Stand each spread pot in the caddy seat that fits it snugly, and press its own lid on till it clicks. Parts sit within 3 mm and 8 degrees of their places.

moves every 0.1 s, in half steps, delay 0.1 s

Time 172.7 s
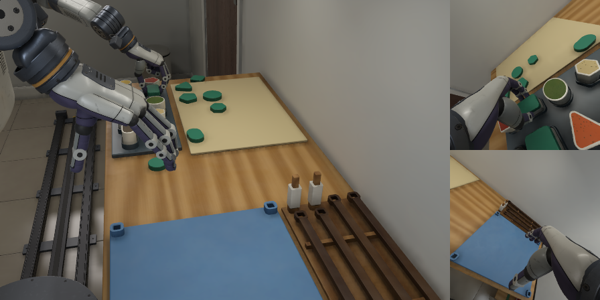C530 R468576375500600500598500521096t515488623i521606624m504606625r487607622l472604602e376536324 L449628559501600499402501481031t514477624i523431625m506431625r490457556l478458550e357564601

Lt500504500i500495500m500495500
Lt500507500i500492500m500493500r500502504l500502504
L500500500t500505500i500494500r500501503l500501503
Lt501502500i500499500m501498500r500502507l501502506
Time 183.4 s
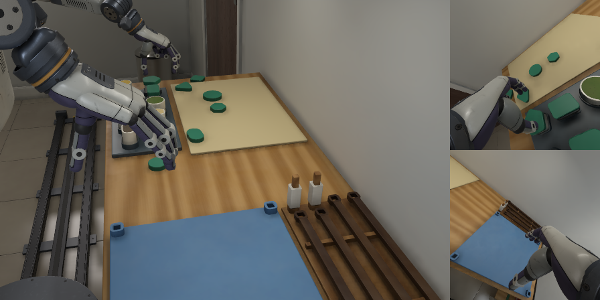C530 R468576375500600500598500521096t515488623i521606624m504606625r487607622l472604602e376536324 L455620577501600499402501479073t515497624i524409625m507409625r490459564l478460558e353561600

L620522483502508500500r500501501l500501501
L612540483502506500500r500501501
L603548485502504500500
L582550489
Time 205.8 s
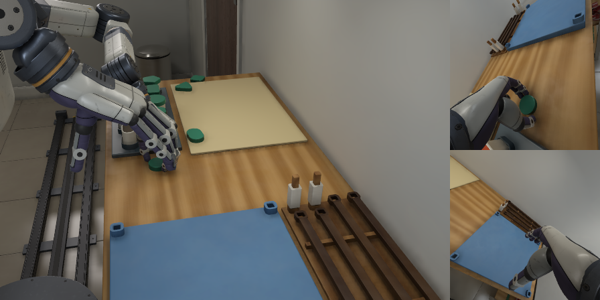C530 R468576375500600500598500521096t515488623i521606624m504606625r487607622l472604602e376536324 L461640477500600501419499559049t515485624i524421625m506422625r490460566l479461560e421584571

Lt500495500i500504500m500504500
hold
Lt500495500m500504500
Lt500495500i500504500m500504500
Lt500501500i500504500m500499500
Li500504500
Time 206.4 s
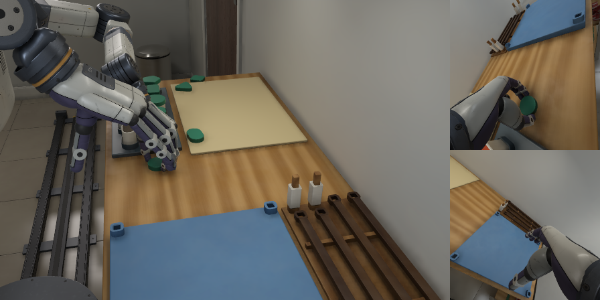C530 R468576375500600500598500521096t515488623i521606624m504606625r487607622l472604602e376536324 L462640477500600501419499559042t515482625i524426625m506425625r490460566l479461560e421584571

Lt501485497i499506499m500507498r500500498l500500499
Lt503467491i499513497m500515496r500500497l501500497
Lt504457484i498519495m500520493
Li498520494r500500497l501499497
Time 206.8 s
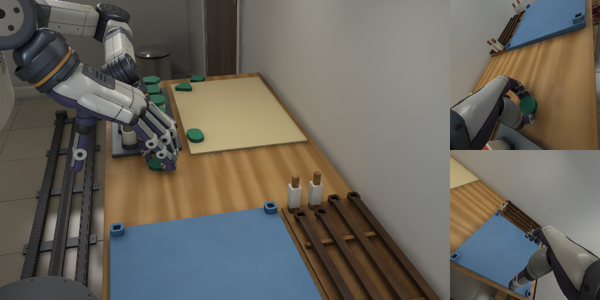C530 R468576375500600500598500521096t515488623i521606624m504606625r487607622l472604602e376536324 L462640477500600501419499559037t515479624i524426625m506426625r490460564l479461557e421584571

L500494500i497522494m500521493r500500497l501500497
L500480500
L499456506t505460484r500500497l500500498
L494428519
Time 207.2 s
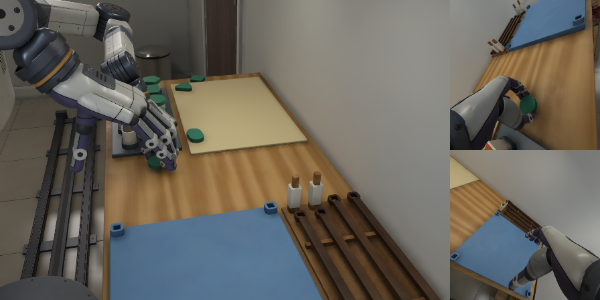C530 R468576375500600500598500521096t515488623i521606624m504606625r487607622l472604602e376536324 L461637477500600501419499559037t515479624i524427625m507426625r490460561l479461554e421582572

L485418544m499521492r500499497l500500498e477442542
L474426572500498500500e447444566
L465448595r500499498l500499498e418454579
L461468608e395464582
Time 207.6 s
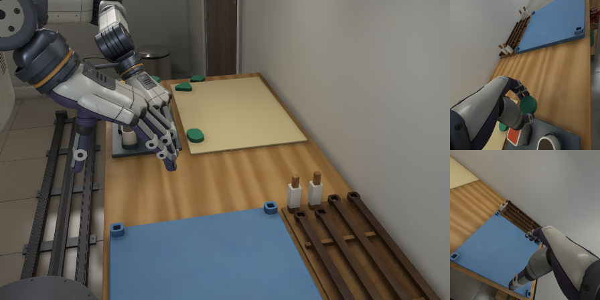C530 R468576375500600500598500521096t515488623i521606624m504606625r487607622l472604602e376536324 L458623487500600501418500558037t515478624i524427625m506427625r490459558l479461553e416574579

L460486612500498500500e379472577
L459496614r500499499l500499499e367476568
L459500614e362478554
L459500614500498502500e358474543
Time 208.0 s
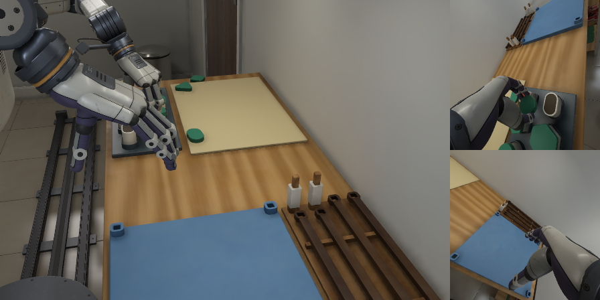C530 R468576375500600500598500521096t515488623i521606624m504606625r487607622l472604602e376536324 L450621509500600500418500557037t515478624i524427625m506427625r490459557l478459551e393568594

L459500614r499499499l500499500
L459500614
L459502614500498500500
L459500614
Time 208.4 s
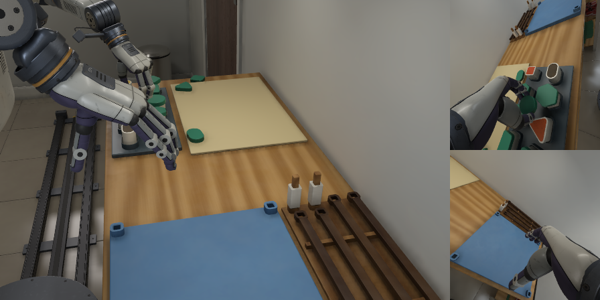C530 R468576375500600500598500521096t515488623i521606624m504606625r487607622l472604602e376536324 L441621532500600500417500556037t515478624i524427625m506427625r490458556l478458551e364563601

L459500614
L459500614500498500500
L460502612e412488479
L460504610502498500500
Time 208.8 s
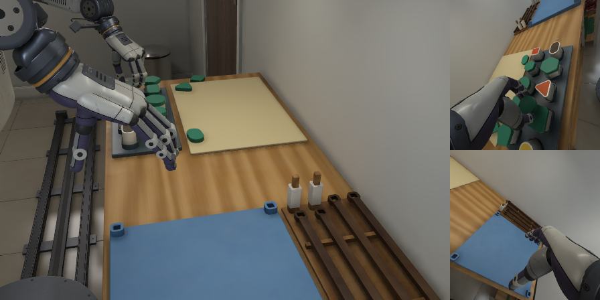C530 R468576375500600500598500521096t515488623i521606624m504606625r487607622l472604602e376536324 L433621554500600500416501555037t515478624i524427625m506427625r490458556l478458551e340559598

L465506599
L473510578
L483512550500500502500
L490514527
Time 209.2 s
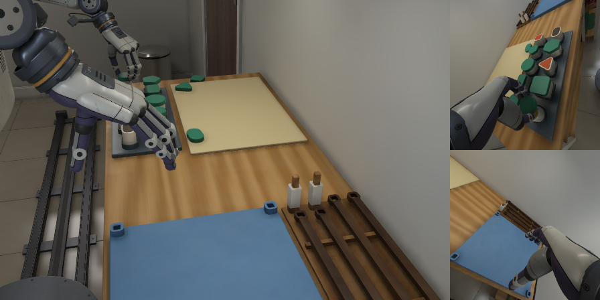C530 R468576375500600500598500521096t515488623i521606624m504606625r487607622l472604602e376536324 L426622573500600500416500554037t515478624i524427625m506427625r490458556l478458551e328557594

L496512509
hold
hold
hold
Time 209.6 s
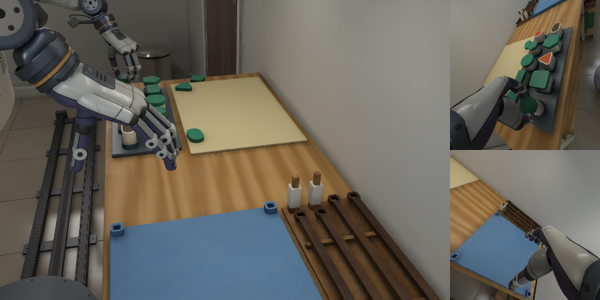C530 R468576375500600500598500521096t515488623i521606624m504606625r487607622l472604602e376536324 L425624574500600500416500554037t515478624i524427625m506427625r490458556l478458551e327557594

hold
Lt506460484r500499500
hold
hold
L500504500
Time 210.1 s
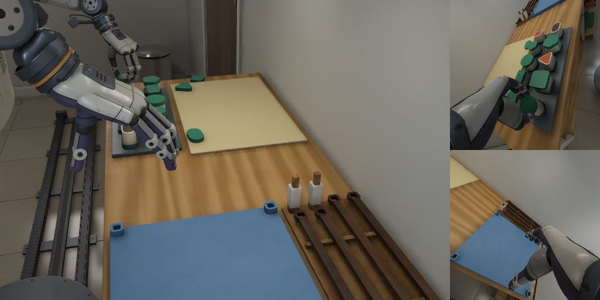C530 R468576375500600500598500521096t515488623i521606624m504606625r487607622l472604602e376536324 L425624574500600500416500554037t517479624i524427625m506427625r490457556l478458551e327557594

L500506498
L500510498
L500512498
L500514500
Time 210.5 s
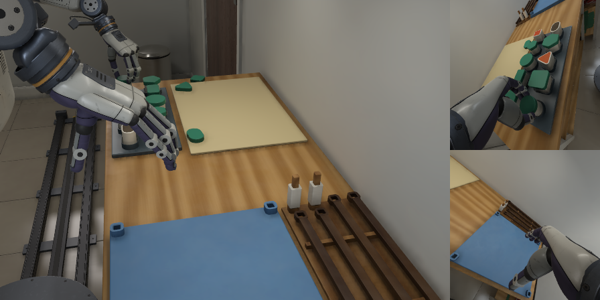C530 R468576375500600500598500521096t515488623i521606624m504606625r487607622l472604602e376536324 L425625574500600500416500554037t517479624i524427625m506427625r490457556l478458551e328557594

L500514500
L500514500
L500516500
L500514500
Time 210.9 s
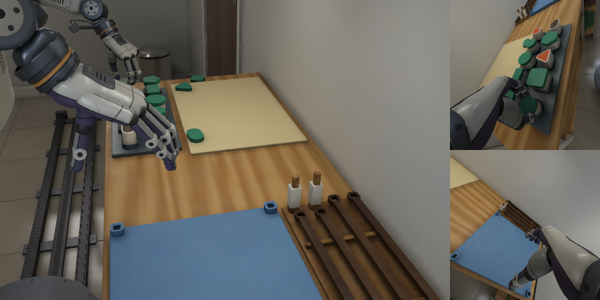C530 R468576375500600500598500521096t515488623i521606624m504606625r487607622l472604602e376536324 L425628574500600500416500554037t517479624i524427625m506427625r490457556l478458551e329557594

L498516500
L498520500
L500522500
Lt503459483i498520494m500519493
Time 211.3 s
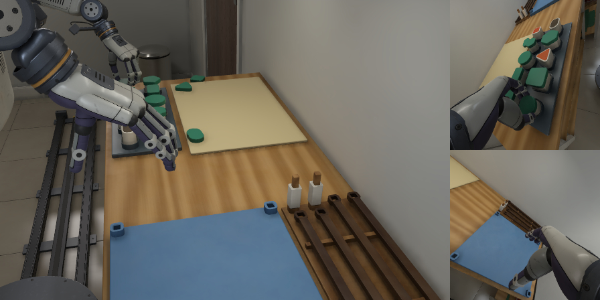C530 R468576375500600500598500521096t515488623i521606624m504606625r487607622l472604602e376536324 L426628574501600500416500554037t517479624i524427625m506428624r490457556l478458551e329557594

hold
hold
L498512502
L498504502t502467490i498515497m500514496
L498504502t500489498i499505499m500505499
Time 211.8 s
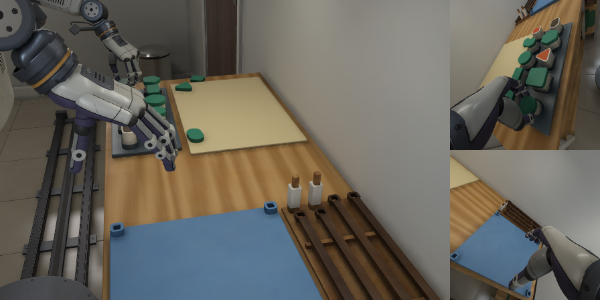C530 R468576375500600500598500521096t515488623i521606624m504606625r487607622l472604602e376536324 L426628574500600500416500554037t517479624i525428625m506428624r490457556l478458551e329557594

Lt500501500i500499500m500499500
Lt500503500i500497500m500497500
L498506500500500500500t500505500i500496500m500496500
Lt499508500i499492500m500492500r500502503l501502503
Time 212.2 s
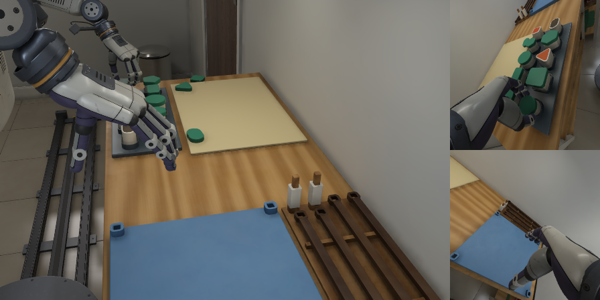C530 R468576375500600500598500521096t515488623i521606624m504606625r487607622l472604602e376536324 L425629574500600500416500554042t516482624i525425625m506425624r490457556l478458551e329557594

Lt499505500i499494500m500492500r500501503l500501503
Lt499502500i499498501m500498501r500502506l500501504
L500496500t499499500r500500504l500501502
L500484500r500500504l501502504
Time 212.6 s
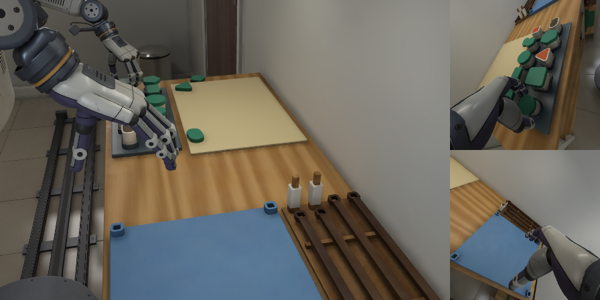C530 R468576375500600500598500521096t515488623i521606624m504606625r487607622l472604602e376536324 L425629574500600500416500554053t515488624i524419626m506419625r490459562l478460555e329557594

L506472501t500505500i500494500m500495500r500500502l501501504
L527458508500502500500r500500502l501501503
L554454518500504500500r500500502
L586468529500506500500t500502500l500500501
